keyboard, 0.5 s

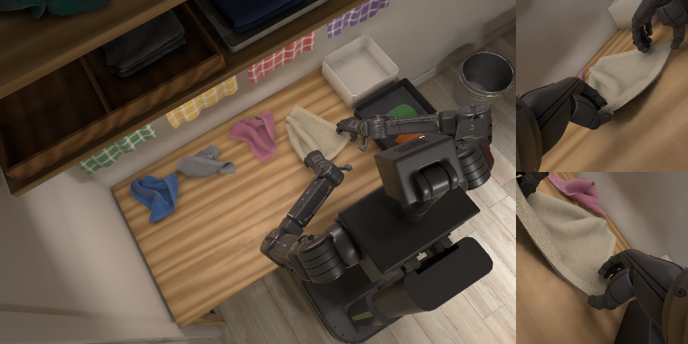R 202 1464 715, -5 100 4, -78 -7 63, 42, tips 12 12 104, 17 66 105, 3 67 105, -11 67 102, -23 69 92. L 82 1436 589, -4 100 8, 39 9 -92, 5, tips 14 -30 104, 18 -48 106, 3 -48 106, -11 -42 102, -24 -43 92. Base. Camera 2288, -9 93 36, 100 10 0

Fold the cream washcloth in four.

R> f9 L> x5
